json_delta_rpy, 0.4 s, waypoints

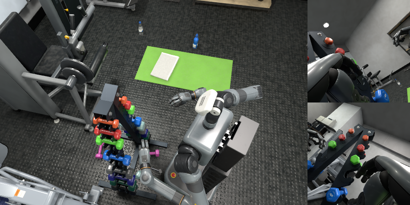R 350 -185 876, 52 58 -63, 41 48 78, 50, tips 17 14 123, 27 80 124, 6 79 124, -13 40 66. L 351 186 876, 53 -57 -62, -40 48 -78, 50, tips 17 -14 124, 27 -80 124, 6 -80 125, -13 -40 66. Base. Camera 2 528 2234, 31 -41 -86, -84 -55 -4

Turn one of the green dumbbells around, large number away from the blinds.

{"right": {"grip": 0.51, "thumb": {"thumb_x": -0.2, "thumb_y": -0.6, "thumb_z": 0.3}, "index": {"index_x": -0.6, "index_y": -0.8, "index_z": 0.0}, "middle": {"middle_x": 0.0, "middle_y": -0.2, "middle_z": -0.1}, "ring": {"ring_x": 0.0, "ring_y": 0.0, "ring_z": 0.1}}, "left": {"position": {"x": 1.1, "y": -1.7, "z": 0.0}, "grip": 0.51, "thumb": {"thumb_x": 0.0, "thumb_y": -0.6, "thumb_z": -0.6}, "index": {"index_x": -0.4, "index_y": -0.1, "index_z": 0.0}, "middle": {"middle_x": 0.0, "middle_y": -0.1, "middle_z": 0.0}, "ring": {"ring_x": -0.1, "ring_y": 0.0, "ring_z": 0.1}}, "base": {"forward": 0.5, "left": 0.0, "turn_left": 5.4}}
